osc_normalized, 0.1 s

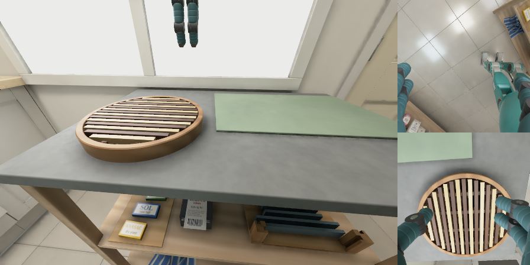R 422 -300 214, 0 0 -100, -63 78 0, 79, tips 0 -49 145, 12 48 147, -12 47 147. L 321 403 312, 0 -1 -100, 0 -100 1, 126, tips 0 75 145, 12 -74 147, -12 -74 147. Base. Head -46 33. Camera 170 -64 196, 59 -61 -54, -72 -70 0

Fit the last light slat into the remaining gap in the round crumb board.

done
